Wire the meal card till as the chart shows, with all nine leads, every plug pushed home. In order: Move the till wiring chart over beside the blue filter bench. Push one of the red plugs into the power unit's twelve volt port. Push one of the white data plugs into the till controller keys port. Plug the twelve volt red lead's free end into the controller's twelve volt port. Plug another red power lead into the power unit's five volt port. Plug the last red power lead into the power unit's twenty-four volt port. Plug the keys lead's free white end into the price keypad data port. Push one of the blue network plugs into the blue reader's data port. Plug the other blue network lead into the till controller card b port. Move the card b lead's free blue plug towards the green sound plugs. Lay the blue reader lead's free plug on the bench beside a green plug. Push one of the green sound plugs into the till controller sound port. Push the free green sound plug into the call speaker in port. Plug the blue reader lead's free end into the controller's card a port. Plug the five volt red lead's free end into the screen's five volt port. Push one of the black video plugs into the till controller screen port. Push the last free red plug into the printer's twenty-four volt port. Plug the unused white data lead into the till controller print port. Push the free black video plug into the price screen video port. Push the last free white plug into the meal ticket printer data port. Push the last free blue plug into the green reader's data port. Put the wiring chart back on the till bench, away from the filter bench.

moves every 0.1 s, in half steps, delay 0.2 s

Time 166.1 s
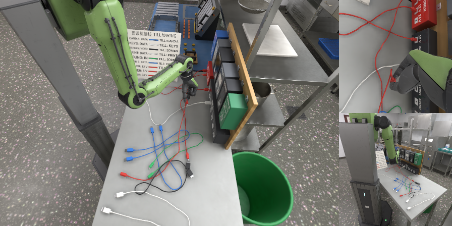C551 R533672413491585449563545564002t515534624i516558626m507545562r490543555e471621370

R518498559515472484500
R514502558513472483500t501510497i501489496
R515504556511472483500
R515504556512472481500
R515506556511474478500t502512497i502488496
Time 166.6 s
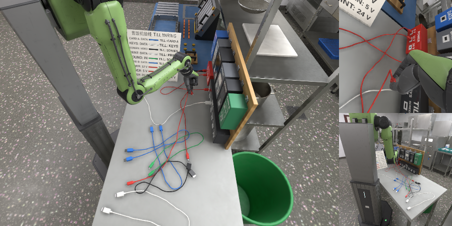C551 R540672431520591463546525585002t515534624i516557626m507545562r490543555e468623378

R515506556511474478500t502514496i502486495
R518504559509474478500t502516495i503484494
R519502562507474475500t502518494i503482493
R521500564508476473500t503519493i504480492
R520500566508478473500
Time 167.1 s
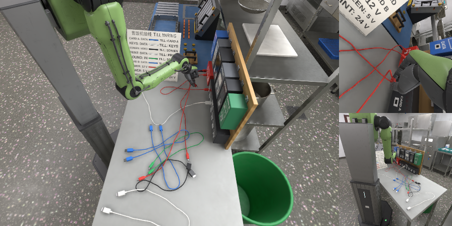C551 R546673448546586479527509596001t514535624i516557625m507545562r490543555e466623385

R518504566506480473500
R514508567506480473500t507519493
R505520562504480472500
R503530555502484473500t511512496i493488494
R518532537502490480500t510506499i492493497
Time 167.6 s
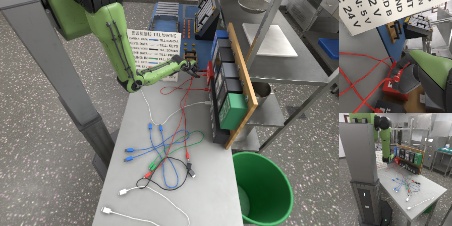C551 R551675466570571495508499600000t510538623i526554625m507545562r490543555e466623396

R536524519500496487500
R529514507i498491497
R512504503501500498500i500492497
hold
hold
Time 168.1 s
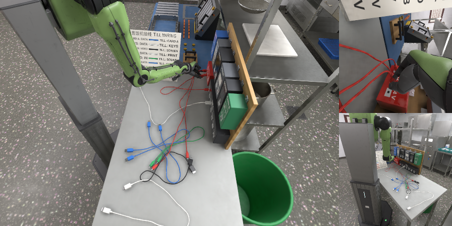C551 R557680471577563498503499600003t517533625i516556625m507545562r490543555e472621401

Rt502511497i501493498
hold
hold
R499502502
hold
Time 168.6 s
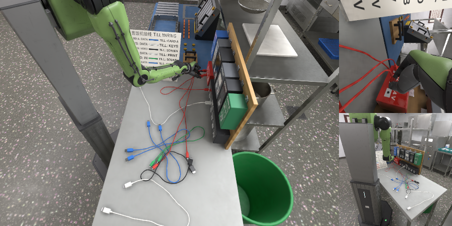C551 R557680471577563498503499600002t517534625i516557626m507545562r490543555e471621401

Rt501510497
hold
hold
hold
Rt501509497i501491497
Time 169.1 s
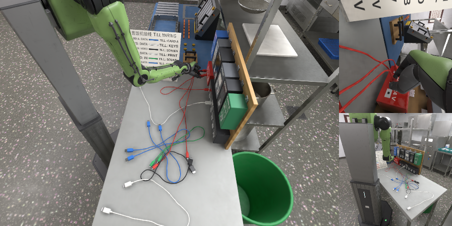C551 R557680471577563498503499600002t516534625i516558626m507545562r490543555e472621401

hold
hold
hold
hold
hold
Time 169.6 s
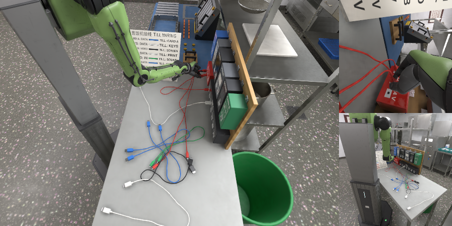C551 R557680471577563498503499600002t515534624i516557626m507545562r490543555e472621401

R508514494501502498500
R518526489502502494500
R520524489
R517514492
R514506496498500499500
R509504498
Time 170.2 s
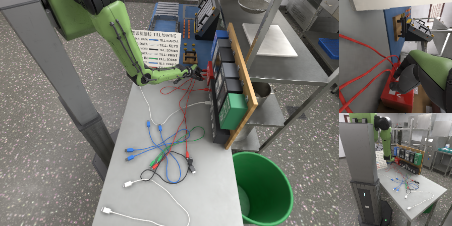C551 R560684469579561498504498600002t515534624i516557626m507545562r490543555e475621402

R506502500498500499500
R508500500
R508500500498500501500
R506500500
R504498499t500510497
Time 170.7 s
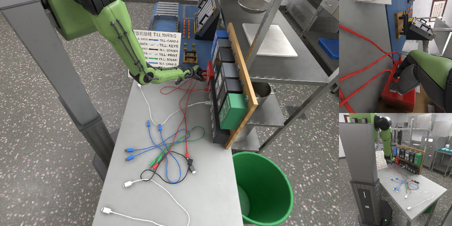C551 R563685469579561497504500600002t515534624i516557626m507545562r490543555e478620403

Rt500511497i502490497
Rt500513496i502488496
Rt501515495i502486495
Rt502519493i503482492m500500501
R506502500t503523491i504478490
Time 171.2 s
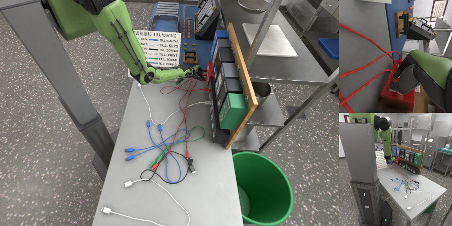C551 R563685469579562496504500600002t514534624i516557626m507545562r490543555e478620403

R509502498t503524490i504477489
R509500498
R511498499500500500500
hold
R508500500
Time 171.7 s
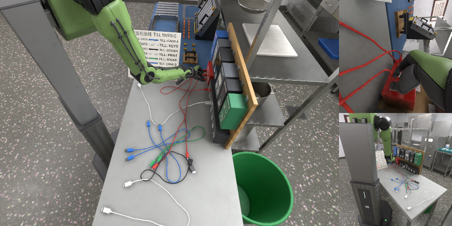C551 R564685468579562496505500600000t515536624i519557626m507545563r490543555e479619403

hold
hold
R510500501501500498500t505527488i503472486
R514500502t505529487i503471485
R516498501
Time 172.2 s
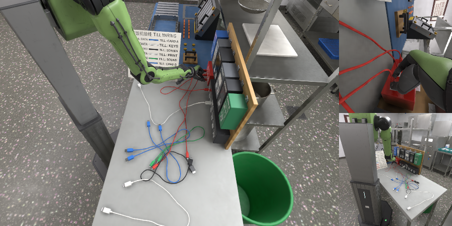C551 R564685468579561496505500600000t515536624i518557626m507545563r490543555e479619403

R518498497
R520498495
R522498496
R524498495499502498500
R525496493
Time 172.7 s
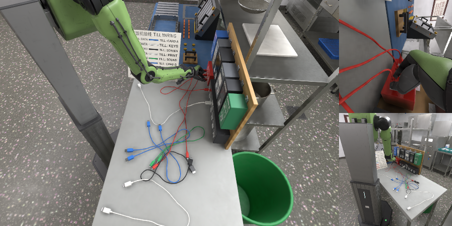C551 R565685468579561496505500600000t515535624i517557625m507545563r490543555e480619403

R524496495
hold
hold
R523500499t503532484i506468482
R527502500t504534483i507466480
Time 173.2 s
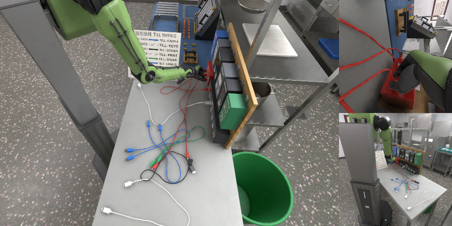C551 R565685468579562495505501600000t516535624i516557625m507545563r490543555e480619403

hold
R528498496i507465480
Rt503535482
hold
hold
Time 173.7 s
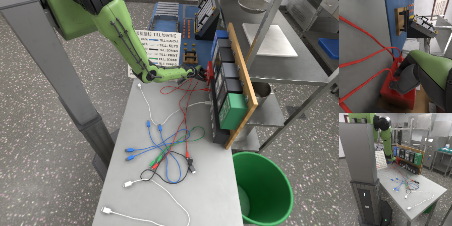C551 R566685468579561495506501600000t517536624i516557625m507545563r490543555e481619404

R526500497
R530500498
R530500496
R532500497
hold
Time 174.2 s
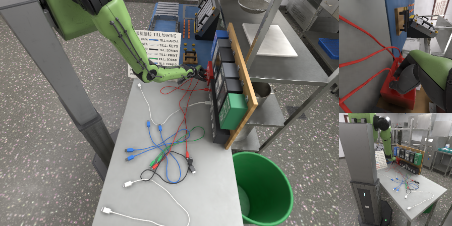C551 R566685468579561495506501600000t517536623i516557625m507545563r490543555e482618404

R526500497t501527488i505472486
R507500498500500500500t500510497i502490497
R492502500t500499500i500501500
R490502499500498500500t499498500i499502500
Rt500497499i499503499
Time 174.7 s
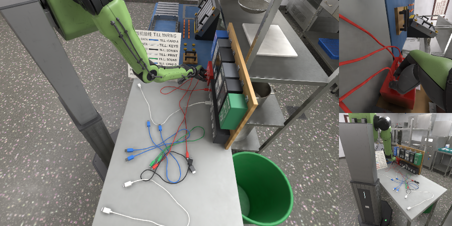C551 R567685468579562495506501600001t518535624i517558626m507545563r490543555e482618404

R494500500t500496499i499503499
Rt499495500i499505499m500498503r500498504
Rt498496501m500499503r500497506
Rm499499507r500498508
hold
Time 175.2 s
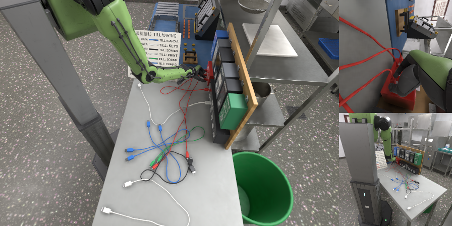C551 R565685468579562495505501600010t516529624i515565625m507544565r490541559e480619403

R501500498r500500504
Rm500500502
Ri500499500m500500502r500500502
R501500498m500500502
Rm500500502
R498496499m500500502
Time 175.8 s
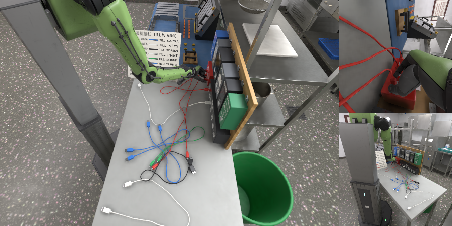C551 R566685468579561495505501600012t515528624i515566625m506543571r490540566e480619403

R494490500
R485482500502500501500m500501502
R479476502m500501501
R474470488505500497500t500496500i500504500
R476466462512502489500
